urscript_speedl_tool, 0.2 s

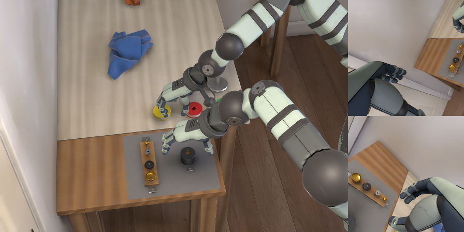R -20 1149 990, 0 100 0, -100 0 6, 35, tips 13 16 105, 20 63 105, 5 64 105, -9 34 56. L 16 1009 762, 0 100 0, 97 0 -24, 81, tips 13 10 103, 18 -89 104, 3 -89 105, -11 -90 102. Base. Camera 1327, -1 76 65, 100 2 0

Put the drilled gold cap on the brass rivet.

speedl(in_tool([0.176, 0.106, 0.089, -0.03, -0.01, -0.19]), a=5) # right
rq_move(139) # right
set_thumb([-0.005, -0.063, 0.010]) # right
set_index([0.000, 0.033, 0.005]) # right
set_middle([0.000, 0.026, 0.005]) # right
set_ring([0.000, 0.000, 0.005]) # right
speedl(in_tool([-0.002, 0.000, 0.000, -0.01, 0.00, 0.00]), a=5) # left
rq_move(0) # left
set_thumb([0.000, 0.000, 0.000]) # left
set_index([0.000, 0.000, 0.000]) # left
set_middle([0.000, 0.000, 0.000]) # left
set_ring([0.000, 0.000, 0.000]) # left
set_base([0.000, 0.000, 0.00])
